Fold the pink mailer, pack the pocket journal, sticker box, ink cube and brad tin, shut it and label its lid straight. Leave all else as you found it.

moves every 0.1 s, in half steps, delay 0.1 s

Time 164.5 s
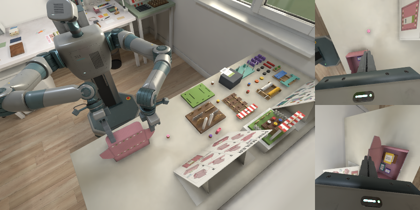C553 R432683336530578446462562569002e328625358 L477697358500600499548499412002e494641441

R498502502476500489500
R498502502476500487500
R498502502476500487500
R498502502476500487500
R498502502476500487500e504512498
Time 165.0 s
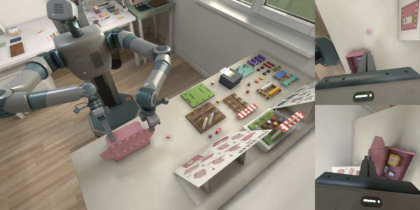C553 R432683336536568435467574559002e327627357 L477697358500600499548499412002e494641441

R498502502476500487500
R498502502478500489500
R498502502478500489500
R500502502478500489500
R500502502476502487500
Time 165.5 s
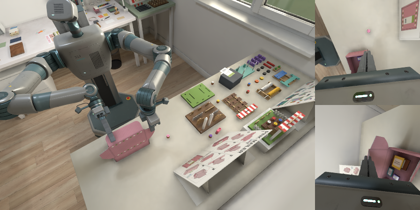C553 R432684336541553426474585547002e327629356 L477697358500600499548499412002e494641441

R500502502476502487500
R500502502476502487500
R498502502476500489500
R498502502476500489500
R498500502478500489540
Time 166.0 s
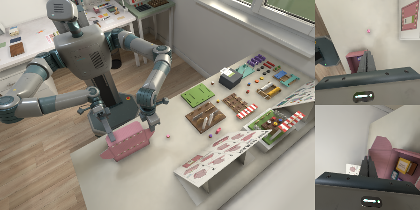C553 R432684336545537419483593532002e329635355 L477697358500600499548499412002e494641441

R500500502484500493540
R500500502490502496540
R500500502496500498515
hold
R498500502500500500500
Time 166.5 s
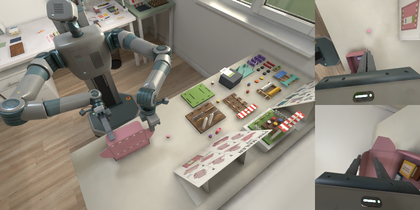C553 R432685336546526415488597522050e331639355 L477697358500600499548499412002e494641441

R494496506
R477480535502500502500
R456462561508500504495e484464505
R434456556524500513500e452440508
R421460531543502525495
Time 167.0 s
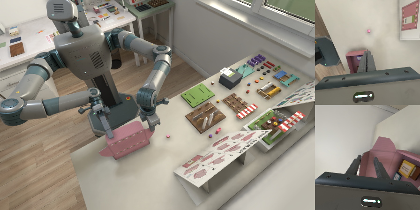C553 R429683340547527416487596524046e329637355 L477697358500600500548500412002e493641441

R420470499557502534500
R427478480567502536497
R445486468571500538500
R465494461571500536500
R485500454571500536500
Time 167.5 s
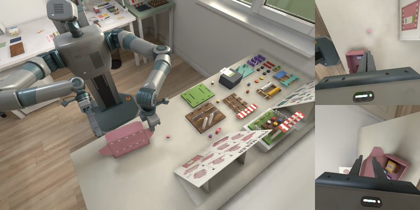C553 R415678341536562431469578554038e313624357 L477697358500600500548500412002e494641441

R496504452571500536496
R504508450571500536500
R509512454569500536500
R513522458565500532500
R515532464559500530500
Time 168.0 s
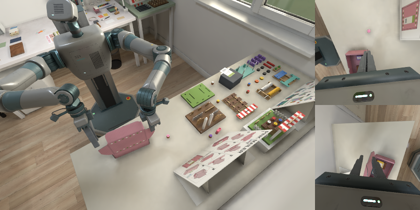C553 R414679331516594469455535582034e318622358 L477697358500600500548500412002e494641441

R513538470549500526500
R509528480533500517500
hold
R500504498
hold
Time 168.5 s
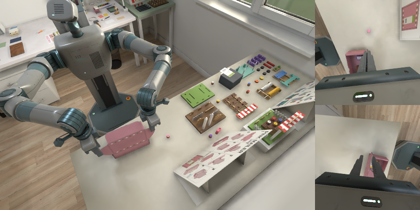C553 R416685325500600500452501588034e338627359 L477697358500600500548500412002e493641441

hold
hold
hold
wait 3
R491502516500508500500
R485508530500516500500
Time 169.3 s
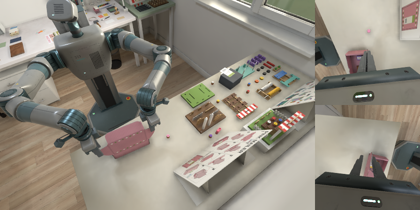C553 R416685325500600500452500588034e338628359 L477697358500600500548500412002e494641441

R485526530
R489544522500510500500
R494558510
R498562504
R500546504
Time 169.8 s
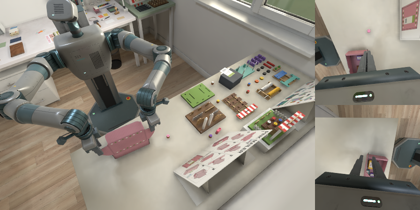C553 R414692328500600499459501591034e334630357 L477697358500600500548500412002e494641441

hold
hold
hold
hold
R498498500500500500465
hold
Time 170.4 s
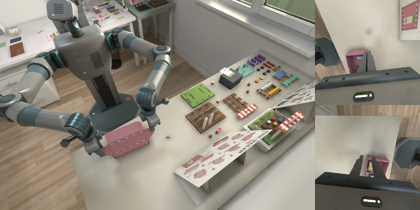C553 R414697329500600500459500591034e333633357 L477697358500600500548500412002e494641441

hold
hold
R498498504500508500500 L498500504500496500500
R496498510500524500500e502494502 L496500506500490500500
R495498516500538500500 L494500508500478500500
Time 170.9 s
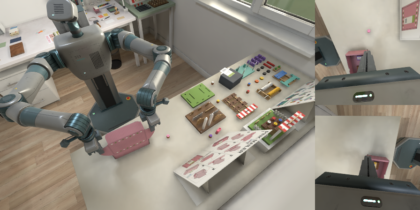C553 R414697329500600500459500591001e333633357 L477697358500600500548500412002e494641441

R495498518500546500500 L492500512500466500500
R495498520500550500500 L490500514500456500500
R497498520500552500500 L488500514500450500500
R499498520500552500500 L486500514500448500500
R499498520500552500500 L484500514500448500500
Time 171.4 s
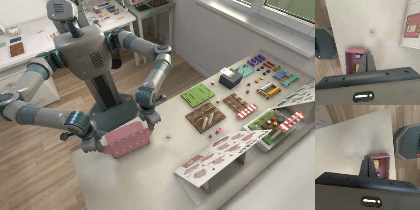C553 R413697331500600500487500599001e332631357 L476697360500600499566499424002e495641443

R501498522500552500500 L484500514500448500500
R501498522500552500500 L482500513500446500500
R503498522500552500500 L482500511500446500500
R505498520500552500500 L482500511502446500500
R505498522498552498500 L480500511500448500500
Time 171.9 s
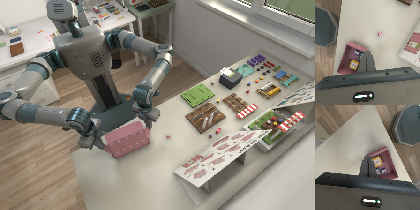C553 R413697335500600500521500598001e331630357 L473697362500600499587499451002e496641444

R505500524494552496500 L480502511496448498500
R505502526490552494500 L478504513490448496500
R505504526488550492500 L476506515486450496500
R505506528486548490500e486482502 L477506517484452497500
R505506528486546488500 L477508517482452497500
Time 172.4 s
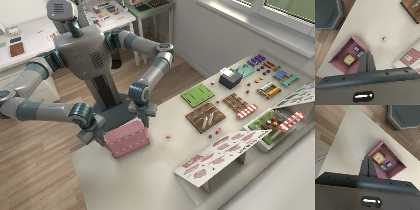C553 R414697339502600496554503584001e329628357 L469697364502600495599497484002e498641446

R505508526486544486500 L476508515482454499500
R505508526486544486500 L476510513482454499500
R505508524486544484500 L476510511480456501500
R507508524486544484500 L476510511480456501500
R507510522488544484500 L478510511480456503500
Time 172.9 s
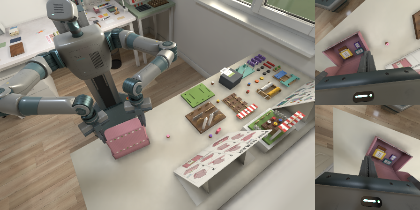C553 R416699344507598484577505564001e326624358 L465699366507598484599495515002e502641451

R507510522487542482500 L478510511480458503500e508506510
R507510520487538482500 L480510509480462503500e508506510
R507510518487536482500 L482510509480464503500e508508510
R503514518481528483500 L484514510476472499500e510514512
R499522520471518481500 L486522514468482493500e519522521
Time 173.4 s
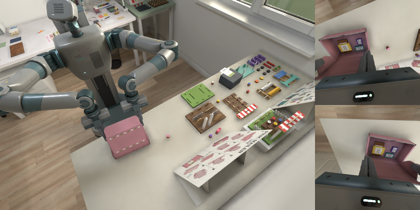C553 R417701348513595473591500541001e325623358 L461701368513595472591500541002e504642454

R493528522461508481500 L489528520462492487500e523530527
R489532524457504479500 L489532524457496483500e523538527
R489534522457502479500e518516497 L489534522457498481500e519542523
R491534518457502481500e530526497 L491536520457500481500
R493534516459500481500e536534497 L493534518461500483500
